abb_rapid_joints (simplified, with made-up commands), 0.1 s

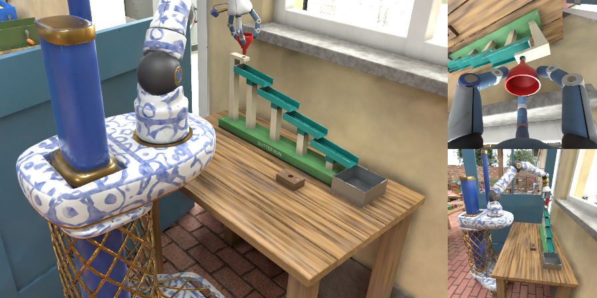R joints -32 33 -3 74 -10 65 -4, 578 246 378, 21 -9 -97, 78 61 12, 54, tips 0 -35 146, 31 18 146, -31 17 146. Torso joints 582. Base. Camera -510 -922 800, 57 67 -48, 77 -64 1
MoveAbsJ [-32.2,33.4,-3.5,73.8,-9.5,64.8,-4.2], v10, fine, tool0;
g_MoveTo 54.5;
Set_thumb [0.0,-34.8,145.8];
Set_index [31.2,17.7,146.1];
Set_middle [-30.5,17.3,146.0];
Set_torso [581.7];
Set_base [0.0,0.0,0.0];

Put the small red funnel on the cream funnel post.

MoveAbsJ [-32.3,33.3,-3.5,75.4,-9.5,63.0,-3.8], v80, fine, tool0;
g_MoveTo 39.5;
Set_thumb [0.0,-30.2,144.8];
Set_index [25.3,14.5,144.8];
Set_middle [-25.0,14.3,144.8];
Set_base [0.0,-0.1,0.0];
